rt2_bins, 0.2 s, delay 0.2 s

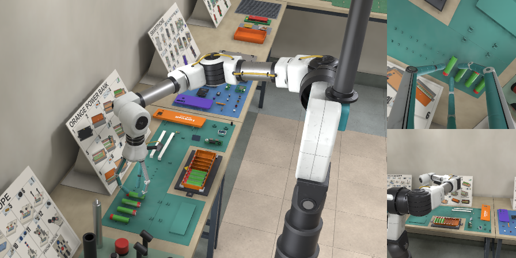R 574 26 39, 0 0 -100, -1 100 0, 37, tips 0 -25 200, 22 13 200, -22 12 199. Base. Camera 65 1356 1227, 19 -81 -55, -96 -27 6

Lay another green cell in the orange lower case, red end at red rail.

0 128 128 124 128 128 129 203 128 130 129 127 127 128 129 128 128 128 128 128
